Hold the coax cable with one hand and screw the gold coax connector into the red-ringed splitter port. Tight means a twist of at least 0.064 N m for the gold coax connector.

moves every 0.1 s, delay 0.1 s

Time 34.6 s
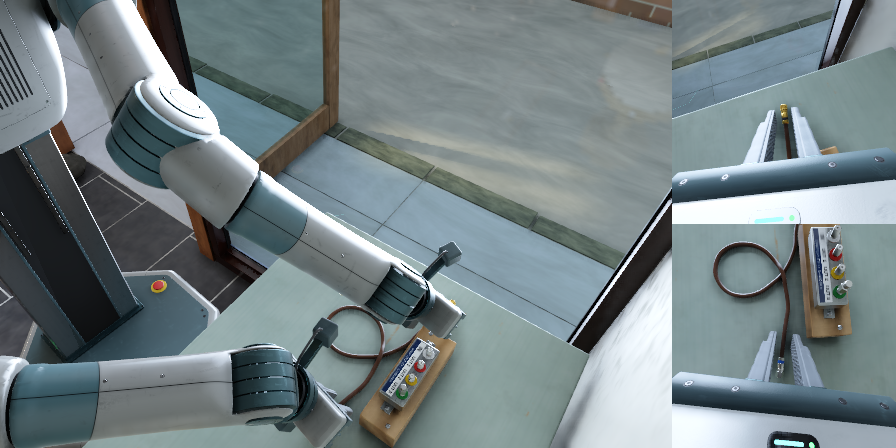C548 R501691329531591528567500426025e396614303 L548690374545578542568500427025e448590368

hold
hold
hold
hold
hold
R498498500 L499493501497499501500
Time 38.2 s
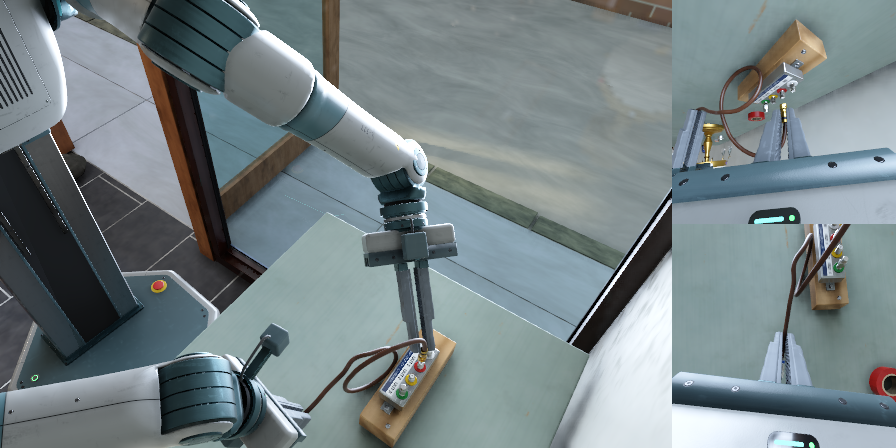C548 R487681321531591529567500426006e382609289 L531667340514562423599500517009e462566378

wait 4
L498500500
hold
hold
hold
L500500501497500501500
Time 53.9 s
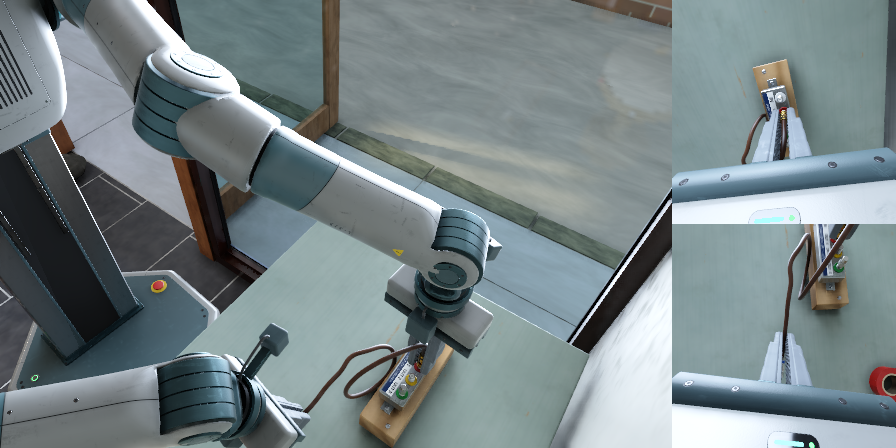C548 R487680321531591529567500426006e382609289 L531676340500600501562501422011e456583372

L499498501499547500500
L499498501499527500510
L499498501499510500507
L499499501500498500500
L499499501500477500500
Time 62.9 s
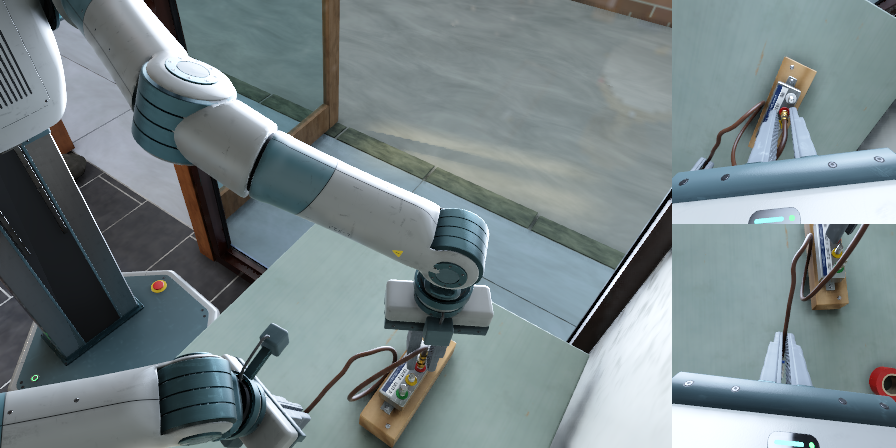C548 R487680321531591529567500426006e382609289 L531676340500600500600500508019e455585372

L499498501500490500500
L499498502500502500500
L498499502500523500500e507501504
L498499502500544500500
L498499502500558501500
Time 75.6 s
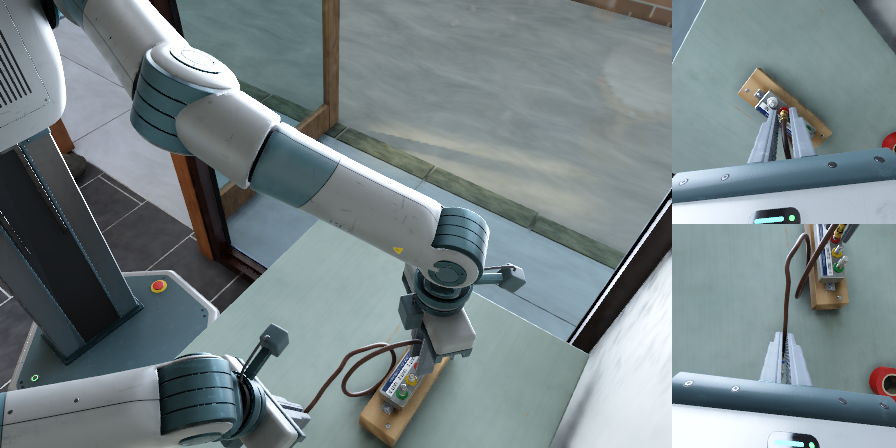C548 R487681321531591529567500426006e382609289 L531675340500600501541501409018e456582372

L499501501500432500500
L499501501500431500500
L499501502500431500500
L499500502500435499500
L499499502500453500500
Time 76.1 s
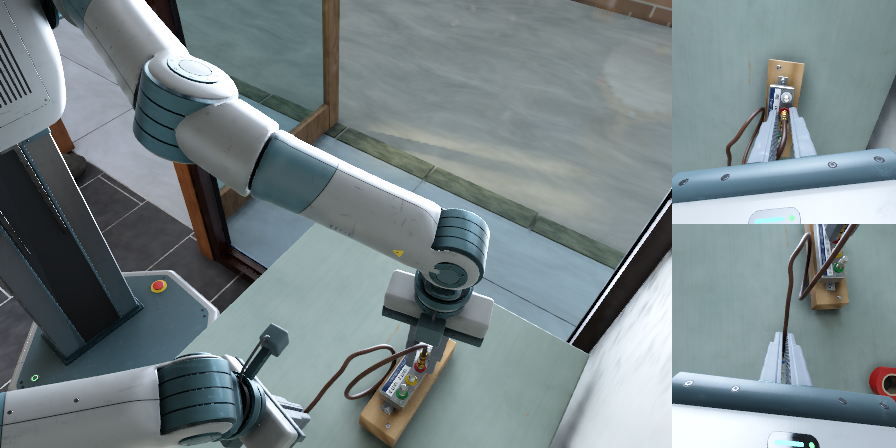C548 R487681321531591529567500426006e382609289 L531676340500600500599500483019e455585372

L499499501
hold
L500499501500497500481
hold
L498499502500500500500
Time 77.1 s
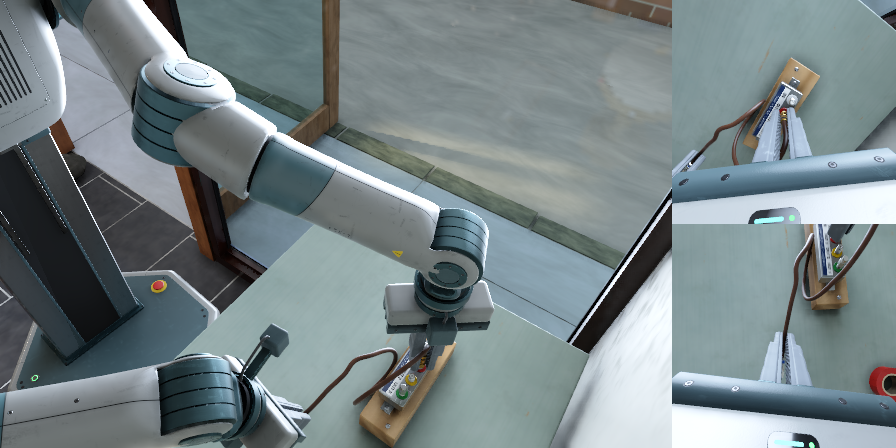C548 R487681321531591529567500426006e382609289 L532676340500600500600500501011e455585371

L498499501500553500500
L498499501500556501500
L498499501500547501500
L498499501500535501500
L498499501500526500500
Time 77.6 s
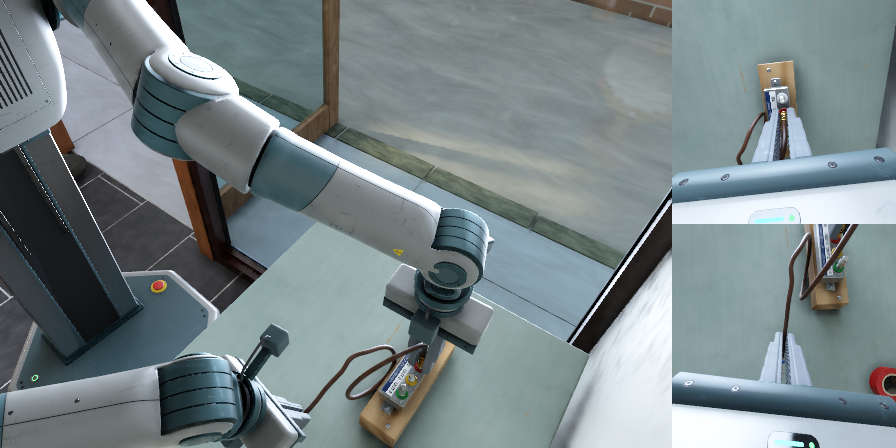C548 R487681321531591529567500426006e382609289 L532676340500600500578500437012e456583372

L498499502500522500500
L499499502500520500500
L499499502500522500500
L499499502500533500500
L499499502500542500500
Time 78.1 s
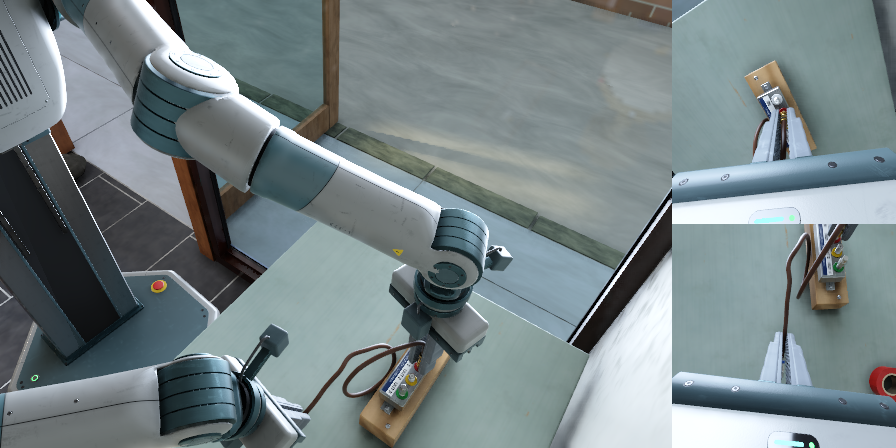C548 R487681321531591529567500426006e382609289 L532676340500600500551500414011e456583372

L499499502500535500500
L499499502500498500500
hold
hold
L499499502500496500500
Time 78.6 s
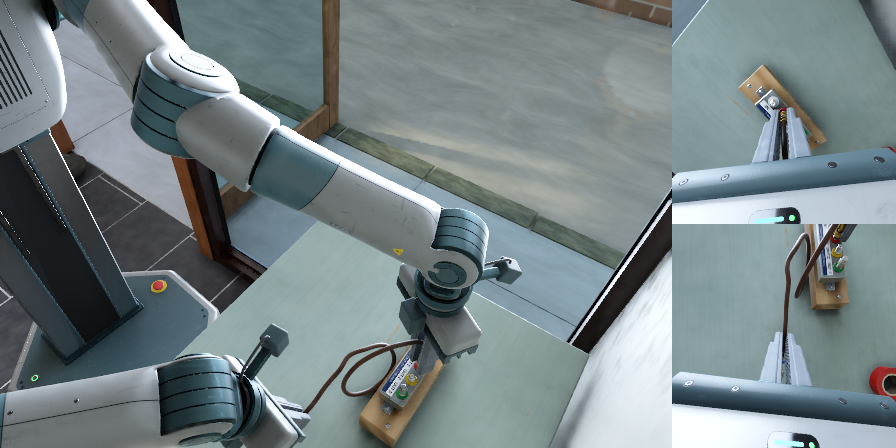C548 R487681321531591529567500426006e382609289 L532676340500600500540500408011e456583372

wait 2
L499498502
L499496502
L499495502
L499494502
L499493502
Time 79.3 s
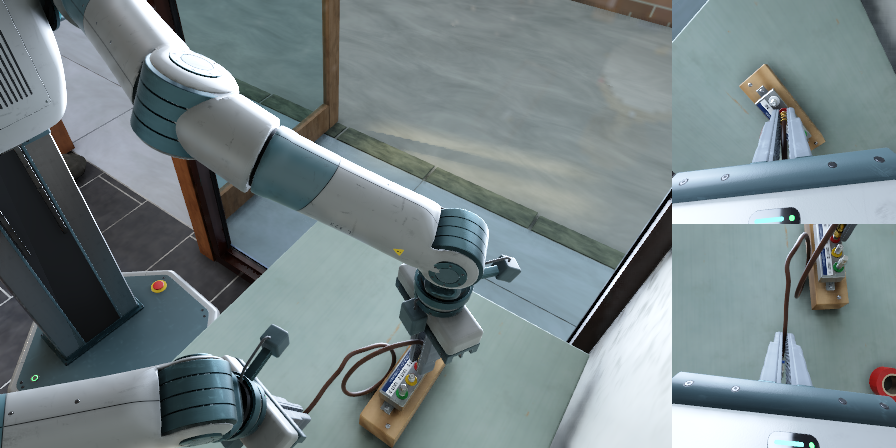C548 R487681321531591529567500426006e382609289 L532676340500600500541500409011e455582372

hold
hold
hold
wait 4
L499497502500502500500
L499498502500506500500
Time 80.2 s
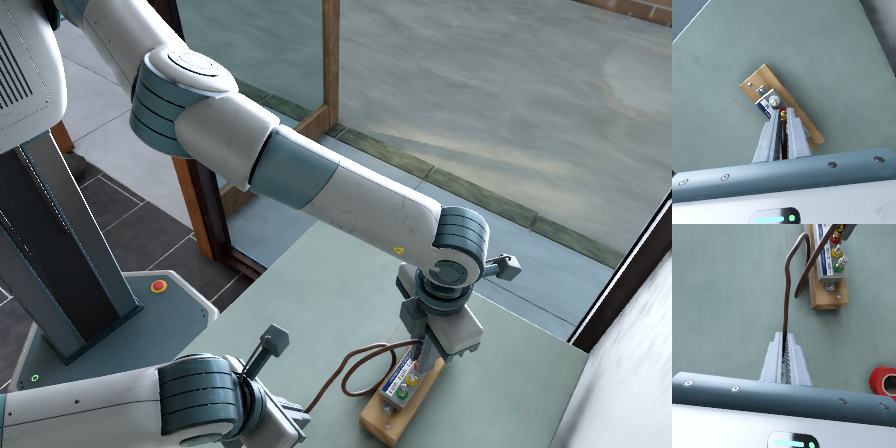C548 R487681321531591529567500426006e382609289 L532675340500600500541500409011e455582372

L499498502500517500500
L499498502500526500500
L498498501500524500500
L498498502500516500500
L498498502500508500500
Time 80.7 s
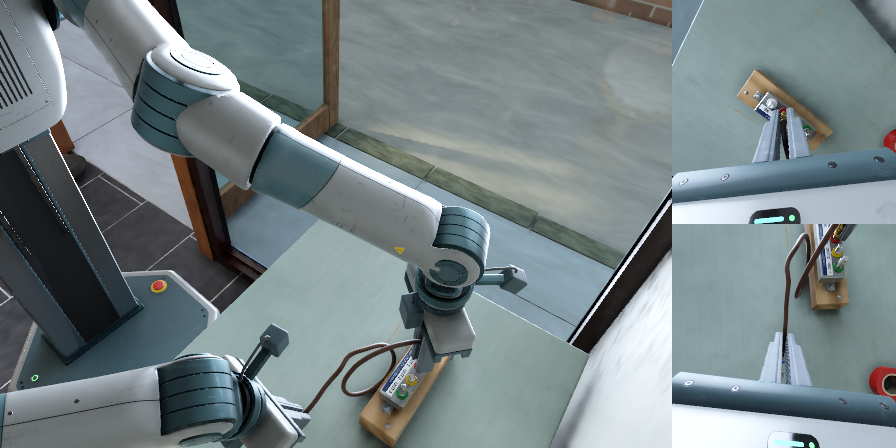C548 R487681321531591529567500426006e382609289 L532675340500600500516500401011e456582372

hold
hold
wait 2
L499501502
L498503502
L499505502
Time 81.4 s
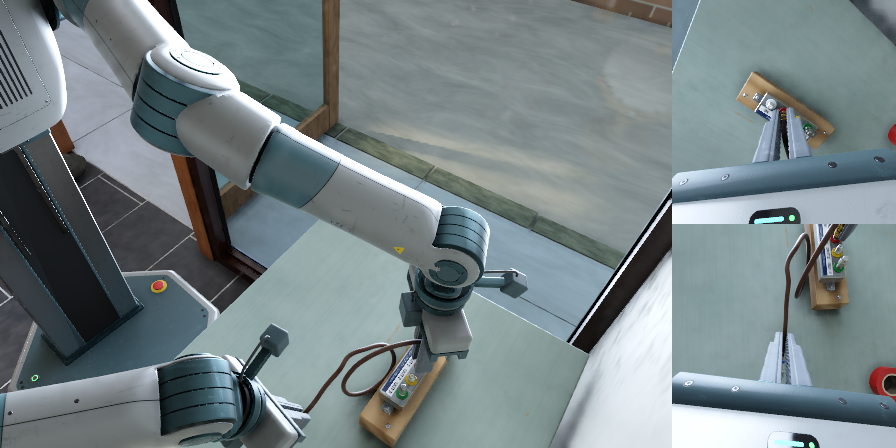C548 R487680321531591529567500426006e382609289 L532675340500600500513500401011e456582372

L498507502
hold
hold
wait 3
L498504502
L498500502500500500500
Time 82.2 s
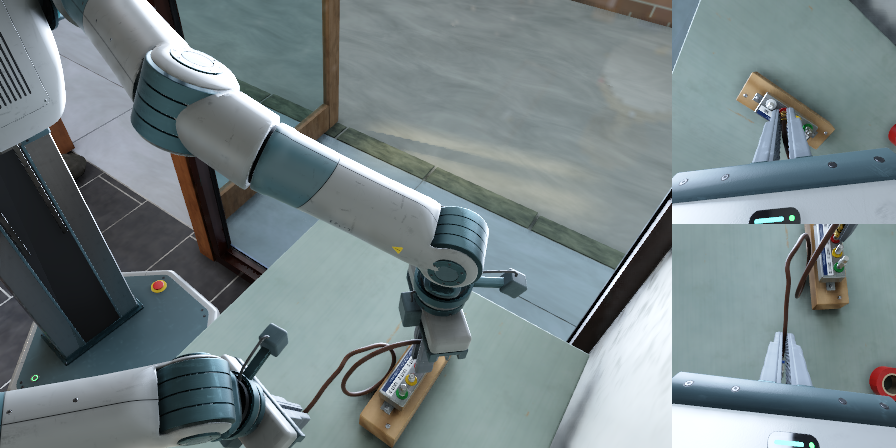C548 R487680321531591529567500426006e382609289 L532675340500600500513500401011e456582372

hold
hold
hold
L498500502500501500500
L499500502500503500500
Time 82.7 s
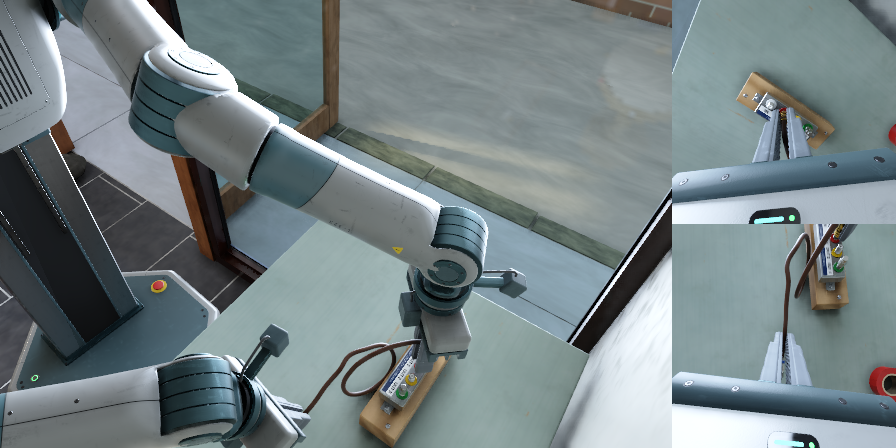C548 R487681321531591529567500426006e382609289 L532675340501600500512500401011e455582372

L499500502500504500500
L499500502500505500500
L499500502500504500500
L499500502500504500500
L499500502500504500500
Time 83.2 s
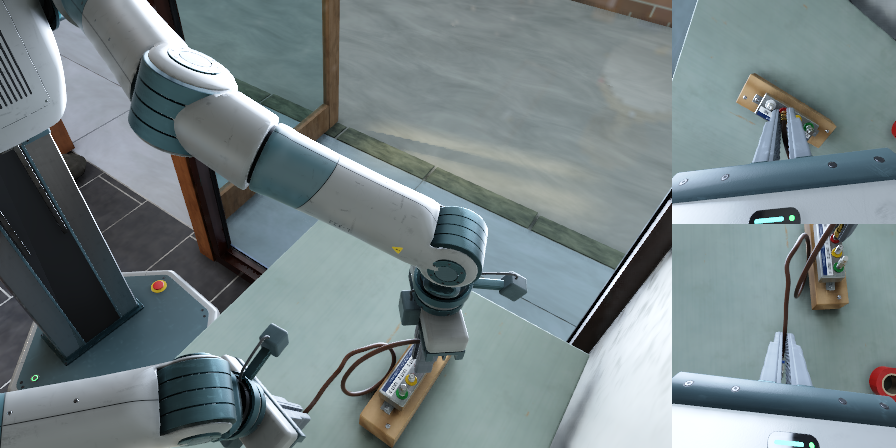C548 R487680321531591529567500426006e382609289 L532675340501600500506500400011e455582372

L499500502500505500500
hold
hold
hold
hold
L499499502500500500510
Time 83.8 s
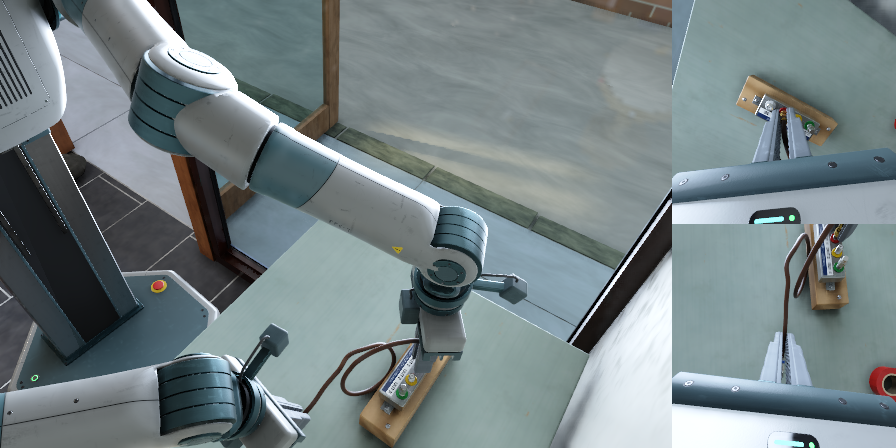C548 R487681321531591529567500426006e382609289 L532675340501600500502500400011e455582372

L499498502500500500504
L499497501
L499497500500497500500
L499497501500480500503
L499498501500460500500
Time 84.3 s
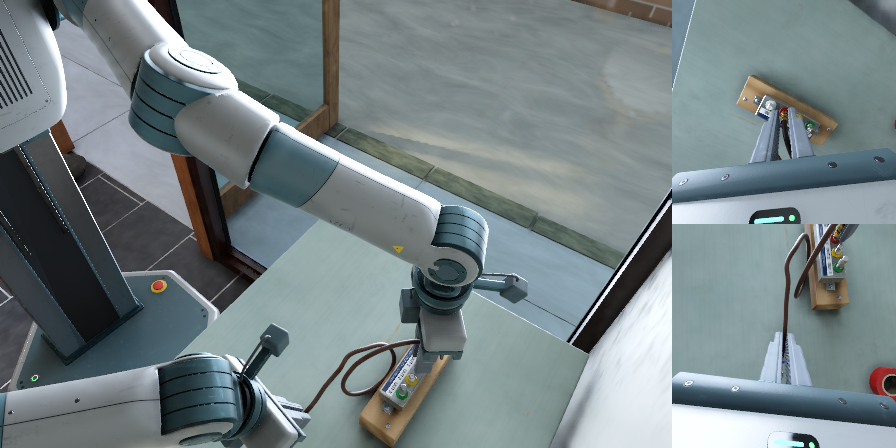C548 R487681321531591529567500426006e382609289 L532675340500600500505500400015e455582372

L499499502500446500500
L498499501500440500500
L499499501500438500500
L498499501500440500500e506507503
L499499502500456500500
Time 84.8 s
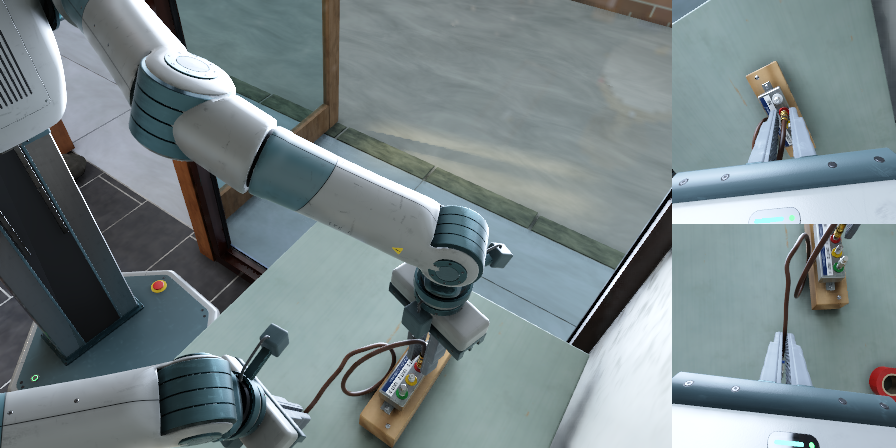C548 R487681321531591529567500426006e382609289 L532675340500600500574500432018e455583371

L499499502500475500500
hold
hold
L499500501500499500500
L499500501500500500482
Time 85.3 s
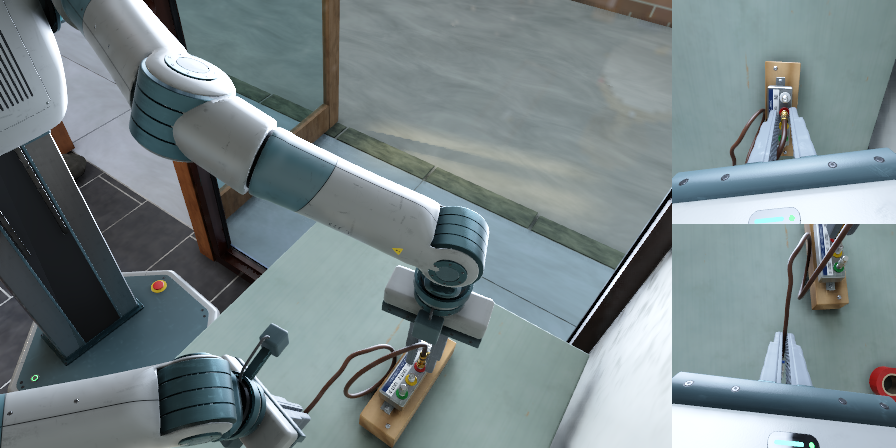C548 R487681321531591529567500426006e382609289 L531675340500600501591500458018e455583371

hold
hold
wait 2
L499502502
L499505502
L499507502
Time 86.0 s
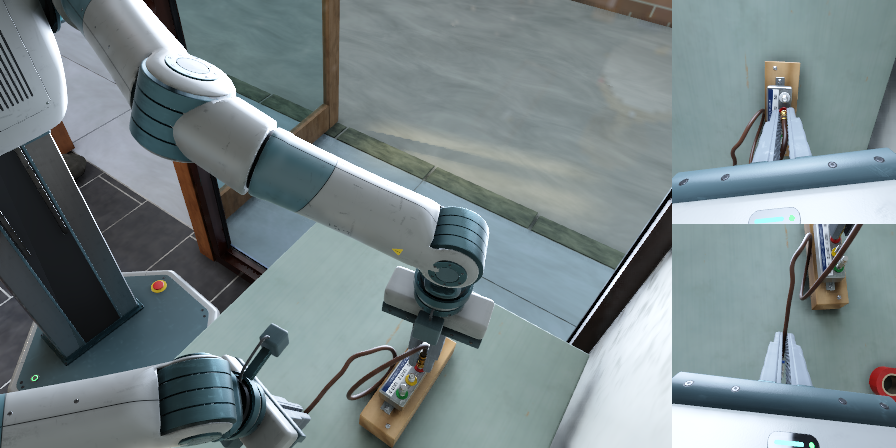C548 R487680321531591529567500426006e382609289 L532675340500600500591500458011e455584372

L499509502
hold
L499509502
hold
hold
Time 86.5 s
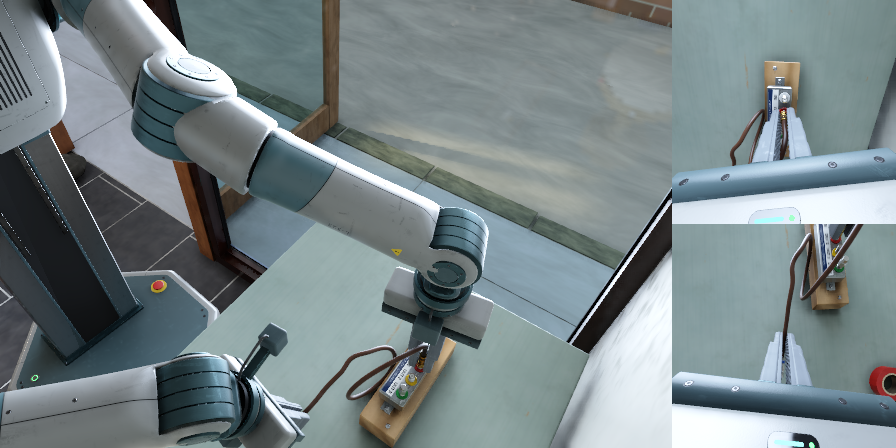C548 R487680321531591529567500426006e382609289 L532675340500600500591500458011e456584372

L499508502500513500500
L499508502500526500500
L499508502500537500500
L499508502500541501500
L499508502500542501500
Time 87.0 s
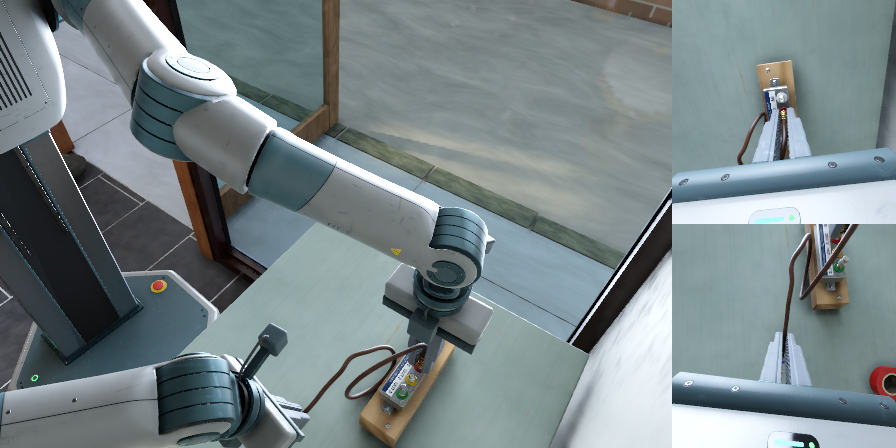C548 R487680321531591529567500426006e382609289 L532675340501600500575500434011e456584372

L499508502500541500500
L499508502500530500500
L498508501500518500500
hold
L498508502500504500500
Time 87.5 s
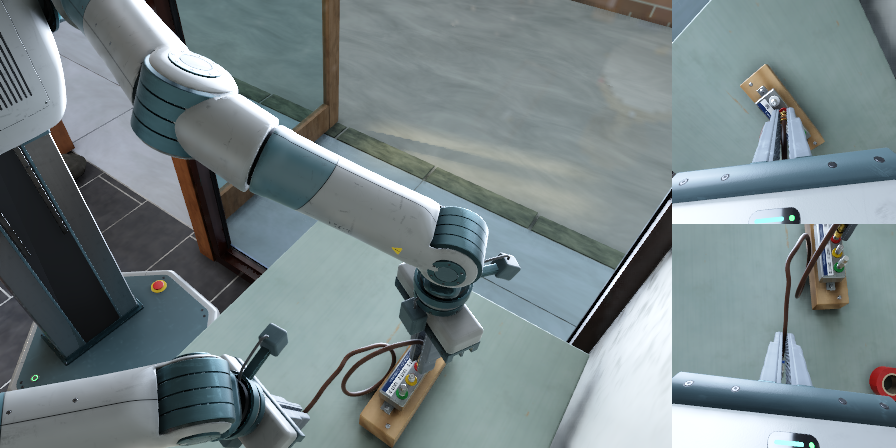C548 R487680321531591529567500426006e382609289 L532675340501600500540500408011e456583372

L498508502500503500500
hold
L498508502500502501500
hold
hold
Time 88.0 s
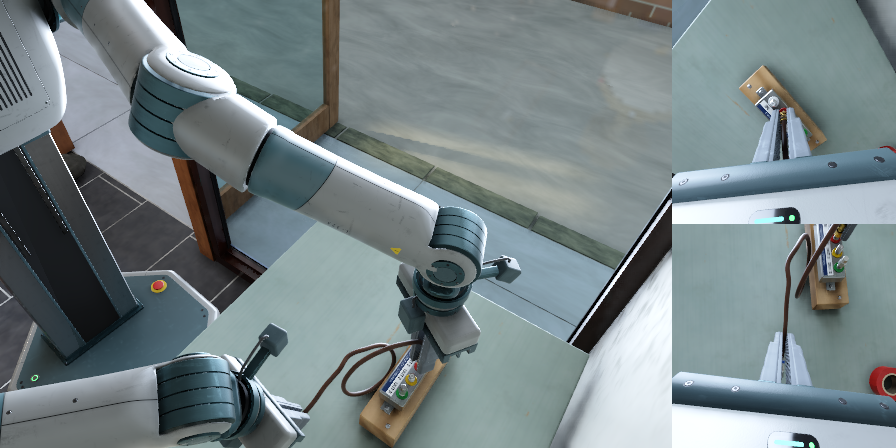C548 R487680321531591529567500426006e382609289 L532675340501600500537500407011e456583372

hold
L498503502
L498499502500500500513
hold
L499497501500500500500
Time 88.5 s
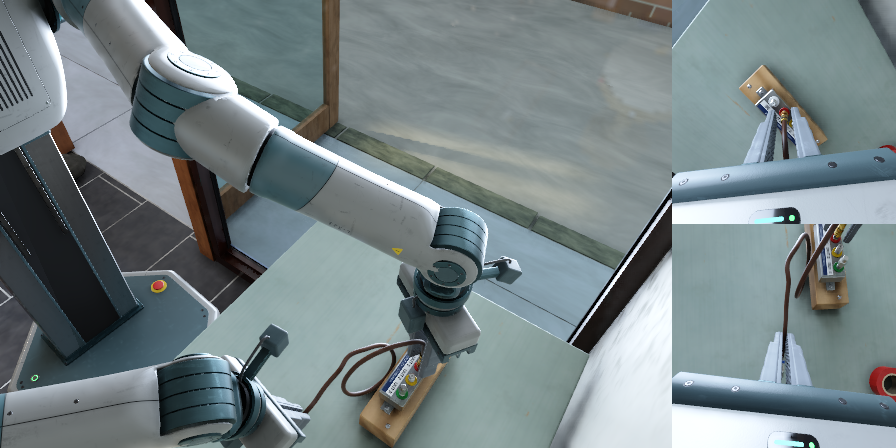C548 R487681321531591529567500426006e382609289 L531676340500600500536500407024e455583372

hold
L499496501
R501502502 L499494501
R505506504 L499490501500500500511
R509511507 L499480501
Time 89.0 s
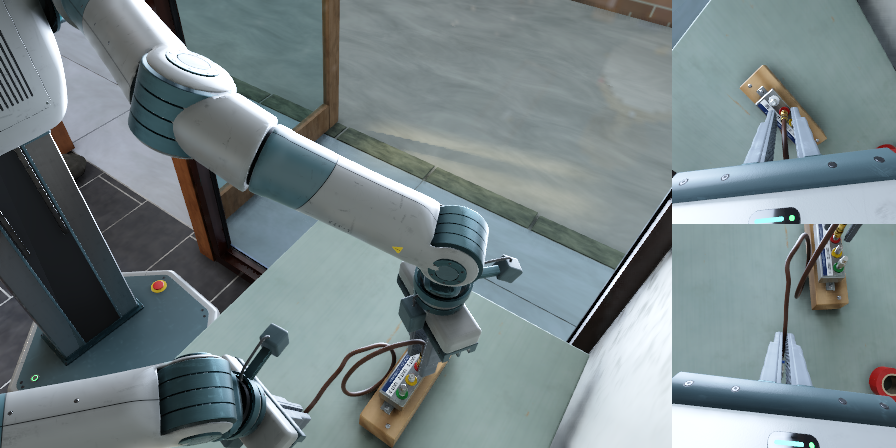C548 R488681321531591529567500426006e383610289 L532674340500600500536500407034e455582372

R513515509 L499470502500500500509
R515518511 L499458502e500478501
R516519511 L499450502500500500507e500472502
R513516509 L497446506
R510512507 L495448511
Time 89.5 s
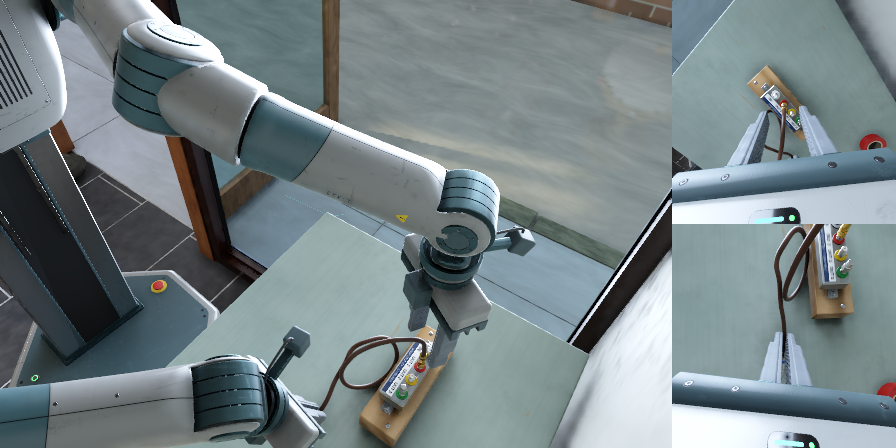C548 R494688325531591529567501426006e389613296 L532657340500600500536500407050e453571370

L495463510e498476502
Le503484505
R500500501 L498493503e508490507
R500500501500500500514 L498493507e506488506
L494482518e496478503
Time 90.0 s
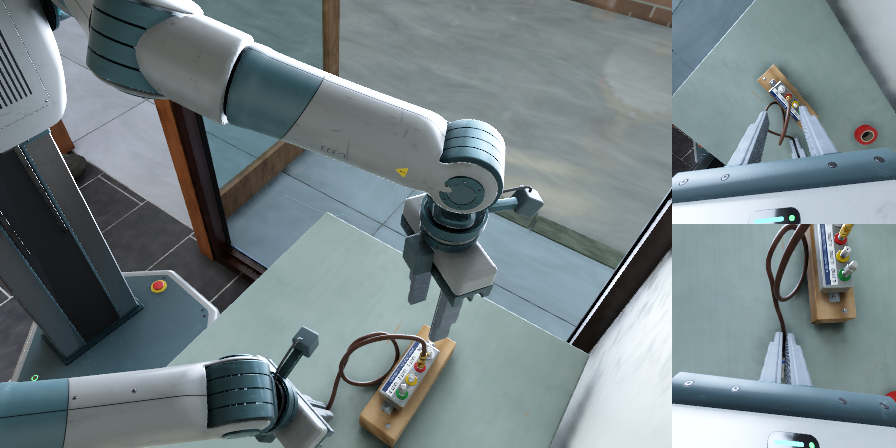C548 R495690326531591529567500426011e390614298 L530648343500600500536500407050e451561371

R499499501500500500524 L489472530e489465503
L485467538e487455506
R498496501 L485471538e490456510
R499490501 L487478532e495466510
R498480501499500500505 L492486523e499478509
